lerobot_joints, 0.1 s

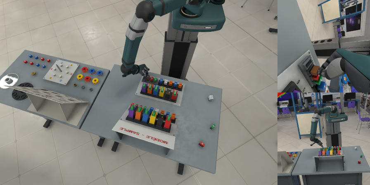R joints 49 79 81 69 131, 294 -247 70, 12 56 -82, -98 21 1, 0, tips 15 40 124, 17 51 125, 6 43 71. Torso joints 858. Base. Camera 1026 -186 1044, -51 -10 -86, -11 99 -5
{"j1.pos": 49.2, "j2.pos": 79.1, "j3.pos": 81.2, "j4.pos": 69.2, "j5.pos": 130.8, "grip.pos": 0, "thumb_x.pos": 15.1, "thumb_y.pos": 39.9, "thumb_z.pos": 124.1, "index_x.pos": 16.6, "index_y.pos": 51.1, "index_z.pos": 125.4, "middle_x.pos": 6.1, "middle_y.pos": 43.5, "middle_z.pos": 71.4, "t1.pos": 858.2, "forward.pos": 0.0, "left.pos": 0.0, "turn_left.pos": 0.0}

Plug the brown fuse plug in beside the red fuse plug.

{"j1.pos": 49.2, "j2.pos": 80.7, "j3.pos": 79.6, "j4.pos": 69.1, "j5.pos": 130.9, "grip.pos": 0, "thumb_x.pos": 15.4, "thumb_y.pos": 43.6, "thumb_z.pos": 123.4, "index_x.pos": 16.9, "index_y.pos": 46.9, "index_z.pos": 124.0, "middle_x.pos": 6.1, "middle_y.pos": 43.5, "middle_z.pos": 69.5, "t1.pos": 858.1, "forward.pos": 0.0, "left.pos": 0.0, "turn_left.pos": 0.0}
